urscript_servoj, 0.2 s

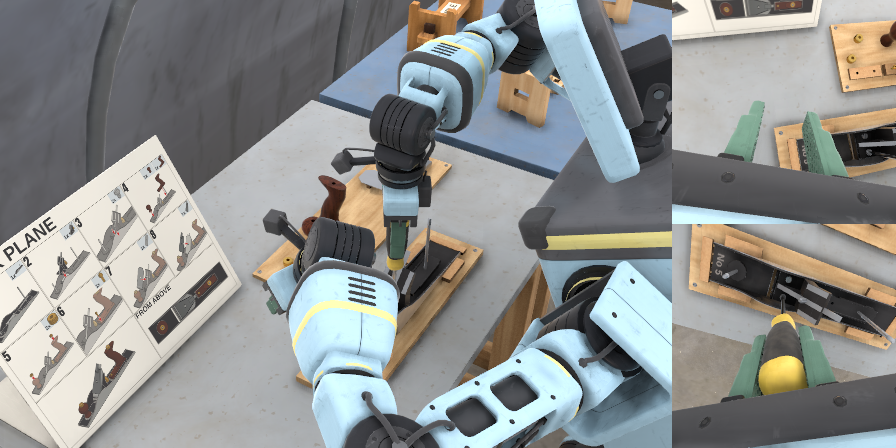R joints 142 -6 -95 85 -63 85 57, 395 117 197, 0 -1 -100, 52 -85 0, 29. L joints 148 75 -109 131 -98 65 39, 474 290 180, 53 -20 -82, -34 -94 1, 38. Torso joints 407. Base. Camera -51 990 1025, 42 -65 -63, -84 -54 0
servoj([2.4865, -0.1029, -1.6629, 1.4808, -1.1083, 1.4888, 0.9928]) # right
rq_move(187) # right
servoj([2.5773, 1.3150, -1.9044, 2.2950, -1.7088, 1.1363, 0.6850]) # left
rq_move(166) # left
set_torso([0.407])
set_base([0.000, 0.000, 0.0000])

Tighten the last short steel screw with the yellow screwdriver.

servoj([2.4535, -0.1025, -1.6171, 1.4781, -1.1527, 1.5346, 0.6627]) # right
rq_move(255) # right
